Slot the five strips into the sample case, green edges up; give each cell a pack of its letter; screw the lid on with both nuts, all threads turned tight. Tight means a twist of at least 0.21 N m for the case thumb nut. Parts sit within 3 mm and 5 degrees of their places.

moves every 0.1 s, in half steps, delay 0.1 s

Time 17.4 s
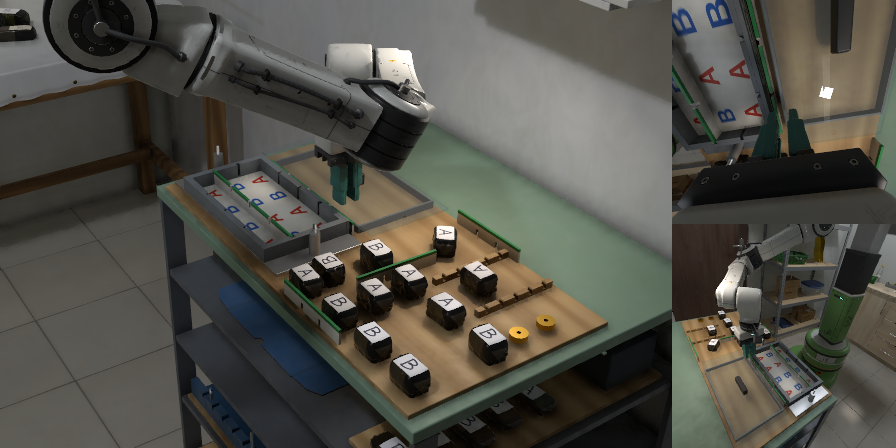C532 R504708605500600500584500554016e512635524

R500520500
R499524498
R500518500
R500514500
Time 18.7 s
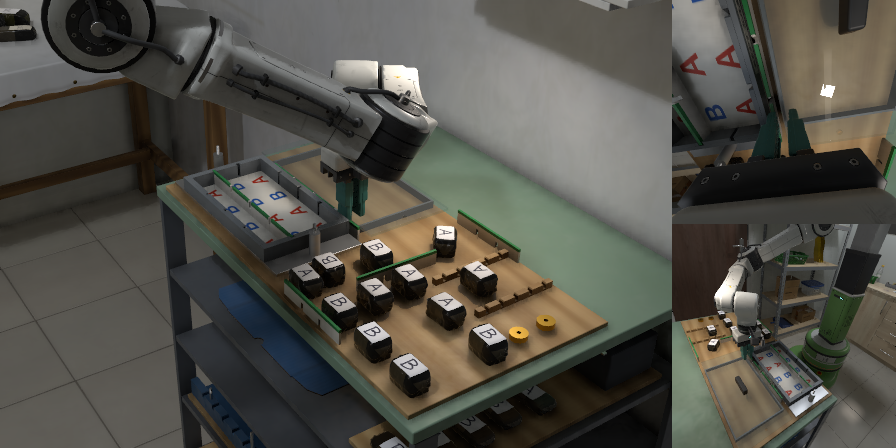C532 R507713600500600500584500554016e512637520

R516502474
R516502474
R515502477
R513502478
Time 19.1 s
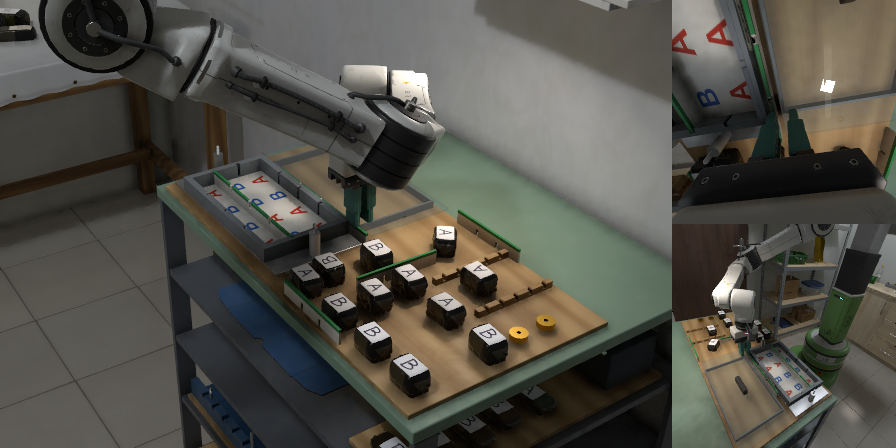C532 R510713595500600500584500554016e513637515

R508502485
R504500494
R499488498e499502494
R496476496
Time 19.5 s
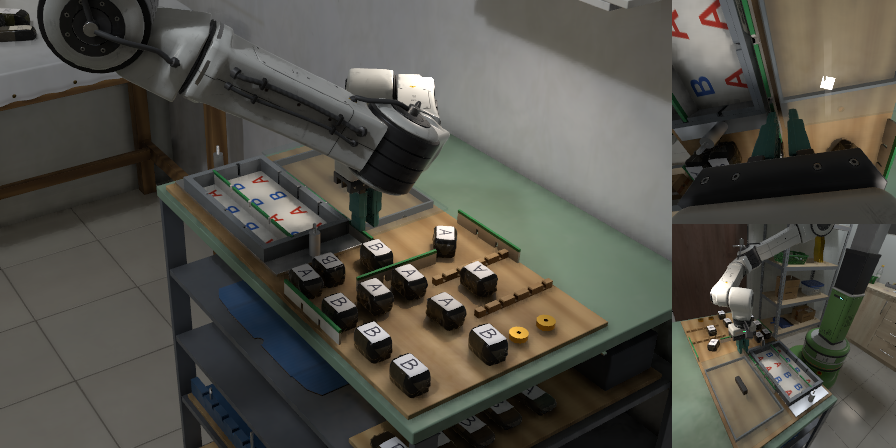C532 R512713593500600500584500554016e514636512

R489472492
R486476489
R487486493
R495494498
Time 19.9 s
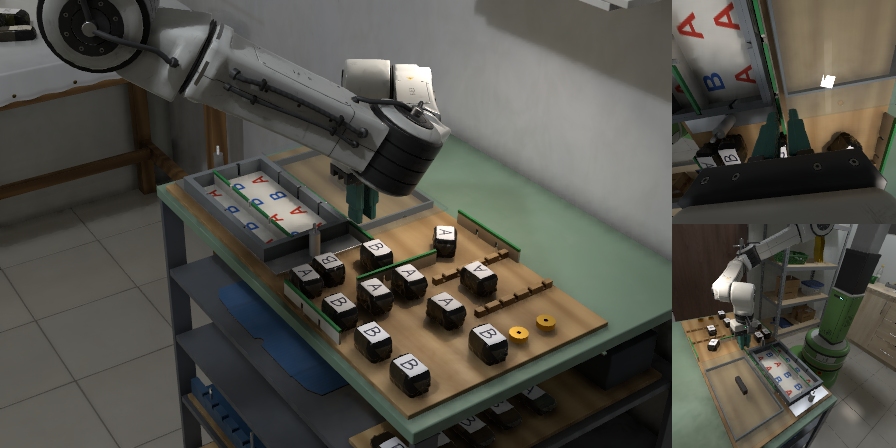C532 R510708591500600500584500554016e514636510

hold
hold
hold
R501510497
R501522497
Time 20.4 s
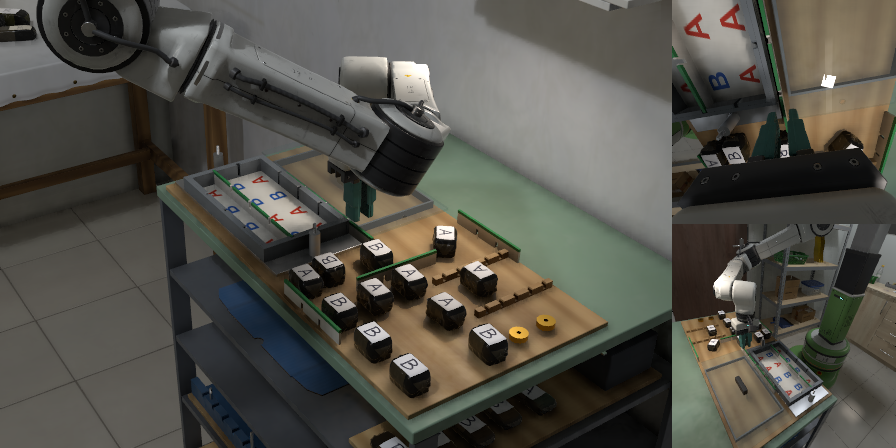C532 R509708591500600500584500554016e515636509

R501532497
R499534498
R499522498
hold
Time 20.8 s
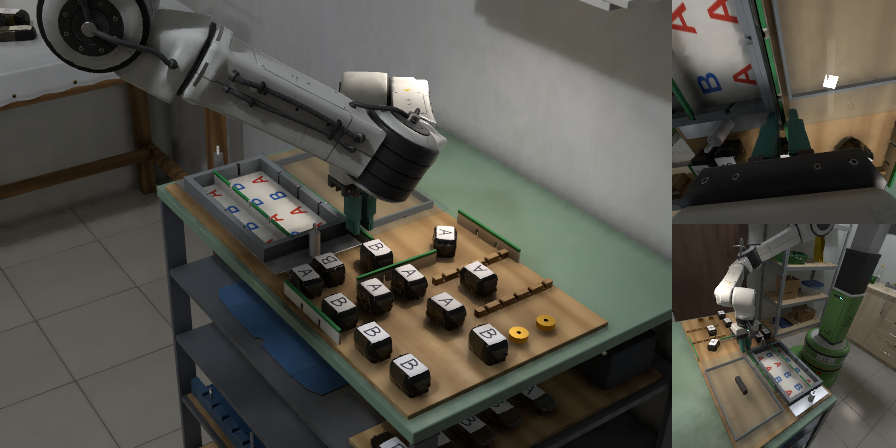C532 R509714590500600500584500554016e513638510

hold
R500498500500500500484
hold
hold
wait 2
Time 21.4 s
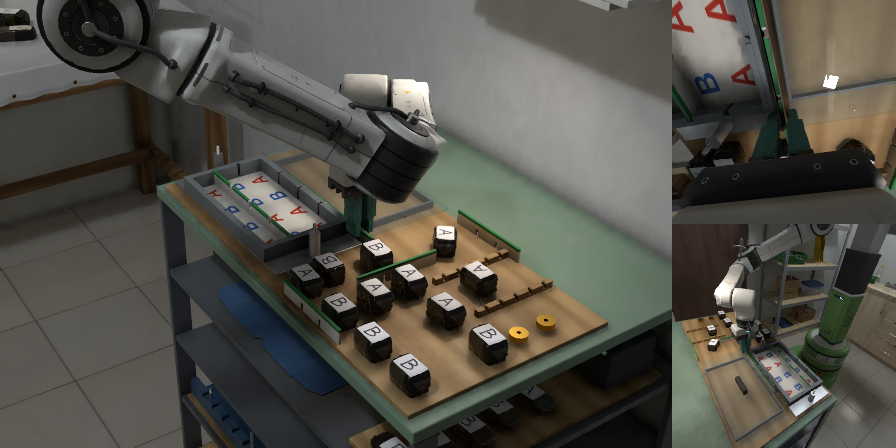C532 R509715590500600500584500554010e513638510

hold
hold
hold
R500484500
R498462501
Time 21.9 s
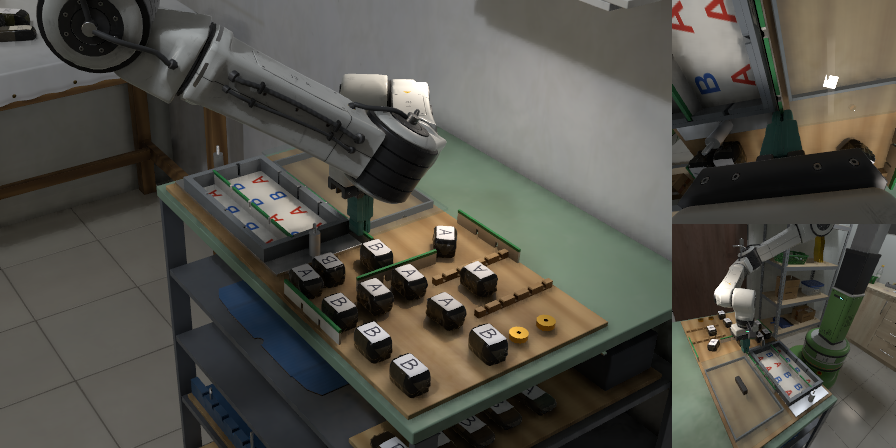C532 R509715590500600500584500554003e513638510

R496432502
R489412501
R463414507497500499500e513470513
R430434513494500496500e504482534
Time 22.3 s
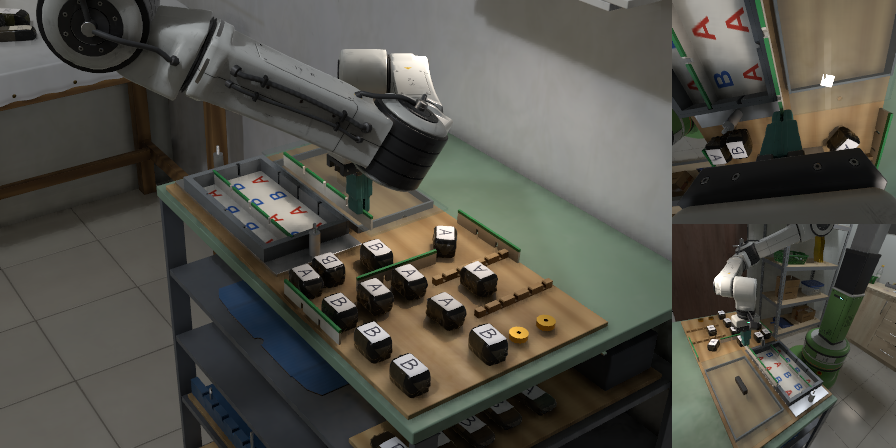C532 R509702591500600500584500554003e516632509

R406470518494500496500e490500552
R403504517494500496500e482514554
R430534513e479524538
R465546506e481524516
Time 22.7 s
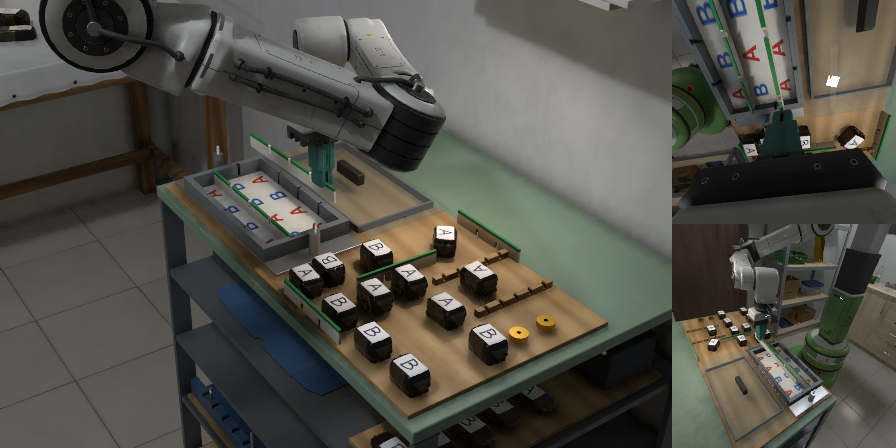C532 R492695594503600496584500554003e515632518

R492532502
R498512501
hold
hold
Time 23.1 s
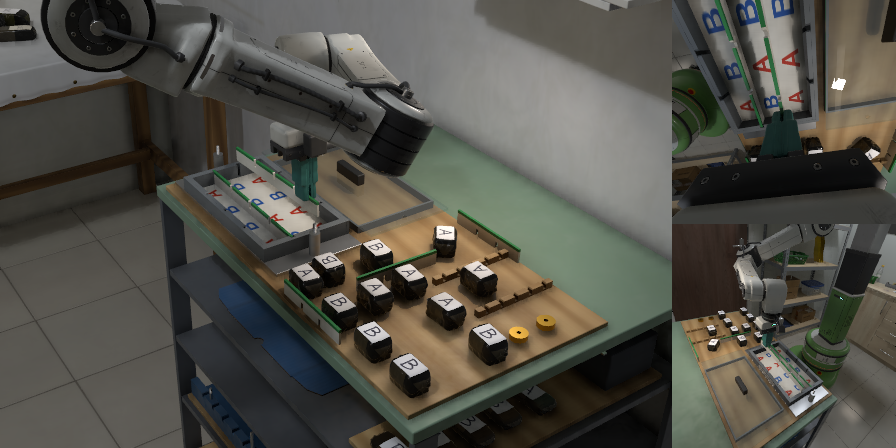C532 R487701595503600495584500554003e513635520

hold
R500502500
R500506500
R499510498503500501500
R499510498504500503500
R500510500
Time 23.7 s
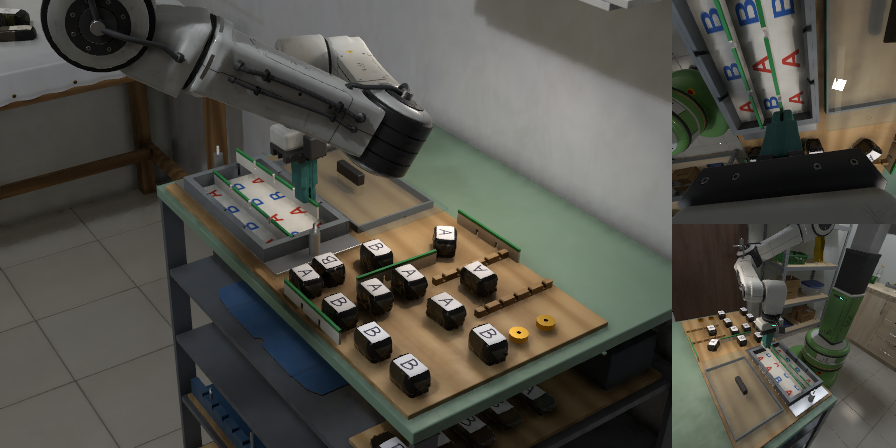C532 R487702595503600496584500554003e513636519

R500512500
R500512500
R499508503
R497504504
